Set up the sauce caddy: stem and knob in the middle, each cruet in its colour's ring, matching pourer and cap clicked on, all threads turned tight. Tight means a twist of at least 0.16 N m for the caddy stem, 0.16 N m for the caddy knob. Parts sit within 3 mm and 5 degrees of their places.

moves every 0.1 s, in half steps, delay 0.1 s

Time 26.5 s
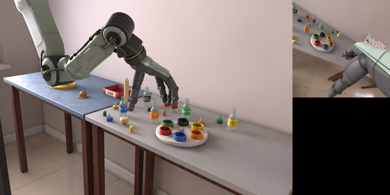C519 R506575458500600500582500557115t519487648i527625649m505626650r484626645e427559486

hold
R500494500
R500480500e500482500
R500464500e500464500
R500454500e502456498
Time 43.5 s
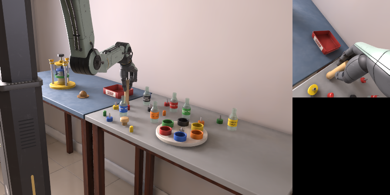C519 R476613624499600500528500596020t520536649i531574650m508576650r487549579e445555512

Rt503528490i498487495m499487495
Rt503526491r500500496
Rr500500497
R500496500t503524491m500487495r500500497
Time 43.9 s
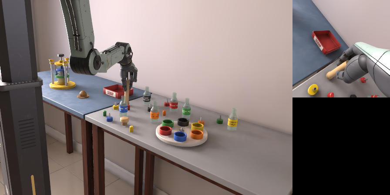C519 R476613624499600500528500596016t520540648i531573649m507576649r487549575e445555512

R500486500r500501497
R504476496
R516476486500498500500r500501497
R532478469500492500500
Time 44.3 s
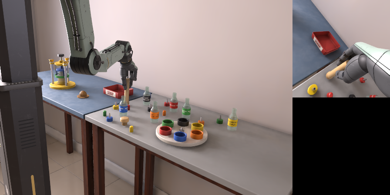C519 R477611624499600500528500596016t520540648i531573649m508576649r487549571e445555512

R556476448502486500500r500501497
R576476430502484500500
R585476421500480500500
R587476419500478500500
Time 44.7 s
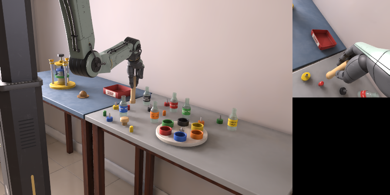C519 R488606613499600502519499598016t520540648i531573649m508576649r487551568e446556506

R590478417500476500500
R589480419498474500500
R589480419498472500500
R590482417498468500500
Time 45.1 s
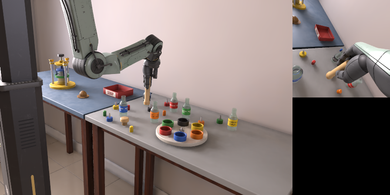C519 R508600595499600502501498600016t520540648i531573649m508576649r487551568e451556504

R586488413498464502500
R581492408498462502500
R573496401496464500500
R564502396496466500500
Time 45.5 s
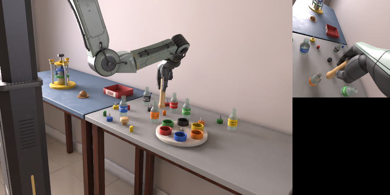C519 R526597576498600503474497597016t520540648i531573649m508576649r487551568e465553506

R554506391498470500500
R549508389498476500500
R544510390496480500500
R539512400496482502500
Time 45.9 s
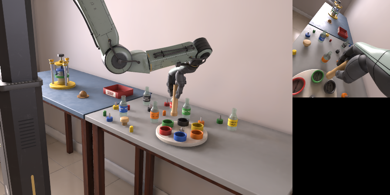C519 R539599552499600503453497588016t520540648i531573649m508576649r487551568e476549503

R526516426496486502500
R517514454496492500500
R506508481
R500502496
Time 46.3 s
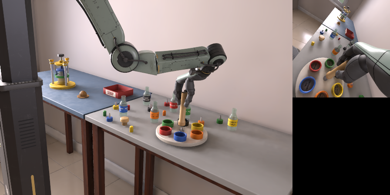C519 R545602535498600502444498583016t520540648i531573649m508576649r487551568e483547499

hold
R500500500
hold
R498506496502500500500
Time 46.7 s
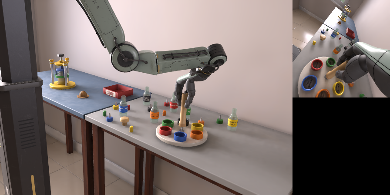C519 R545602534499600501444499583016t520540648i531573649m508576649r487551568e483547499

R497512494504500498500
R496516496
R498518498t501522492i498488496r500501500
R500518500t501520493i498489497m500488495
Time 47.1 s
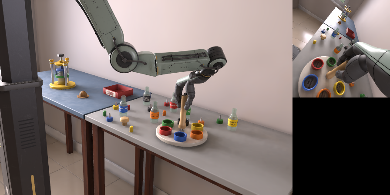C519 R545604533499600502444497583016t520540648i531573649m508576649r487551568e482547498

R500514500500504500500t501519493i498490497
R500506500500524498500t501518494m500489495
R498506500500548498500t501517495i498491498m499490496
R498506500500566500500
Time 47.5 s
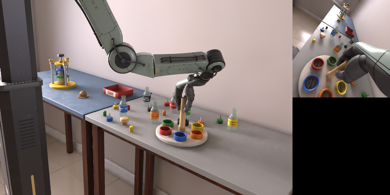C519 R545607533500600503451498587016t520539648i531573649m508576649r487552568e480548497

R498506502500576500500i498491497
R498506502500580500500
R498506502500580500500t501516495i498492497
R498506502500578498500
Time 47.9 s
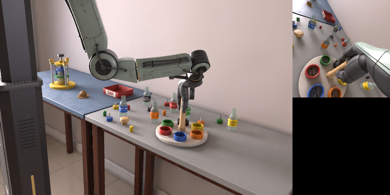C519 R544607534501600502503498600016t520539648i531572650m507576649r487552568e463554494

R498506502500574498500
R498506502500570498500
R498506504500564500500t502517494
R498506504500560500500
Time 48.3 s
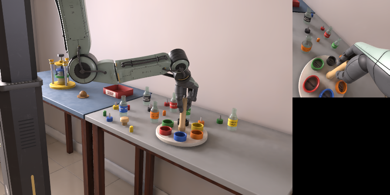C519 R544607534502600501556498583016t519539648i530573650m507576649r487552568e445557493

R498506502500556498500t502518494
R498506502500552498500t503521493i498490496m500489495
R498506504500552500500t503522493m500488495
R500506504500552500500t503523492
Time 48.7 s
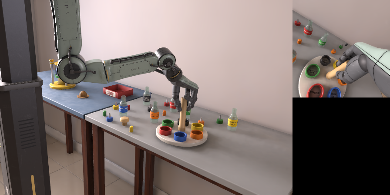C519 R544607534503600501585497552016t519539648i530572649m507575649r487552568e437557492

R500506502500550500500t503524492i498489497m500487495
R500506504500550500500
R500506504500552500500i498488496
R500506504500554500500i498489496
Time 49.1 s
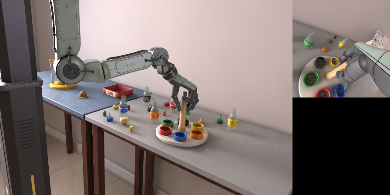C519 R544607535503600500599497516016t519539648i530572650m507575649r487552568e435557491

R500506504500554500500t504522493
R500506504498558502500t504521493i499490496m500488495
R500506504498564502500t504520494i499491497
R501506506500570500500
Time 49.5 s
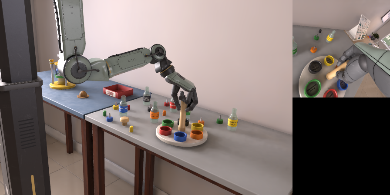C519 R544607535503600498597497474016t519539648i530572649m507576649r487552568e440557493

R501506506500576500500
R502506504500578502500
R504506504500578502500t503517495i498491497m500489496
R504506504500572502500t501507498i499496499m500495498
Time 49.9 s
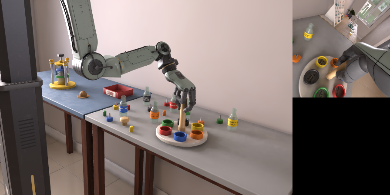C519 R545607535502600498568497427015t519540648i531572650m508576649r487552568e452556503

R502506504500564502500t500499500i501500500m500499500
R500502502502526502500i500501500m500500499
R498498498504476502500t500499500m500499500
R496496496506442501500t500499500i499501500m500499500
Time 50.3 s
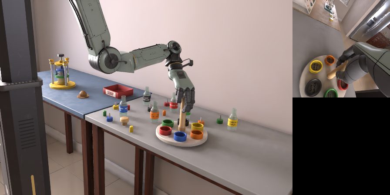C519 R545607535500600498534498406019t519538648i532574650m507579650r487552568e463552511

R496496496504426500500t500498500i500502500m500501500
R496498498500422500500t500494500i500506500m500505500r500499502
R498500500500424498500t500493500i500508500r500498506
R500500500502428498500i500505500r500499506
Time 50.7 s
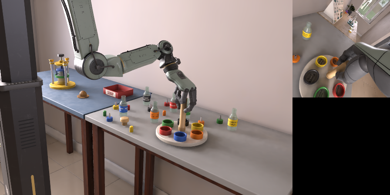C519 R545606535499600500576500435024t519535648i531577650m507580649r487551568e450556501

R500500500502432498500t501498500m501500500r500499507
R498500498500436498500m501498500r500499506
R498500498500442498500
R500500498502444500500t500500501m500499500r500499503
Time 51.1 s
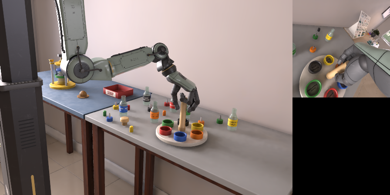C519 R545607535500600500598500482033t519530648i531582650m508582650r487549577e440557493

R500500500502446500500
R500500500500448498500
R500500498500448498500
R500500498502448500500
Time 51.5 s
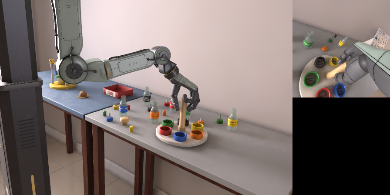C519 R545607535500600500597500524032t519530649i531582650m508581650r487548580e437557491

R500500498502446500500
R500500498500446500500
R500500500500444500500
R502500500500440500500
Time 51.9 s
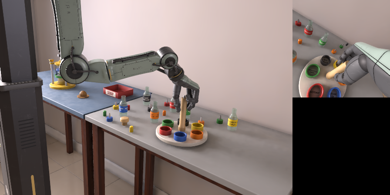C519 R544607534500600500579500561032t519530649i531582650m508581650r487548580e440557492

R500502498500438502500
R500500498500432502500
R502500498500424502500t500502500i500499500m500499500
R502500500500422502500t500506500i500496500m500496500
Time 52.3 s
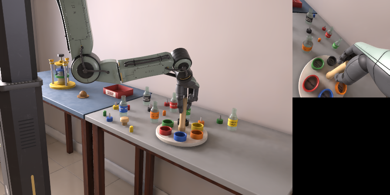C519 R545607534500600500541500591032t519530649i531582650m508581650r487548580e452556494

R502500500500420500500i500495500m500495500
R500500500498420500500t500506500i500495500m500495500
R500500500498422502500t500500499i500495500m500495500
R502500500498428502500t500503499i499500500m500499500
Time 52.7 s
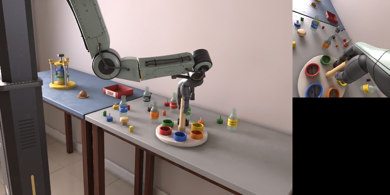C519 R545607534501600500482500598023t520535649i531577650m508577650r487548580e470552495

R502500500498438502500t500511497i499497499m500497499r500500498
R500500500500480502500t501521494i498493497m499494497r500500496
R498500502500530502500t502527491i498487496m499489495
R496500502498562500500t502525491i498487496r500500496
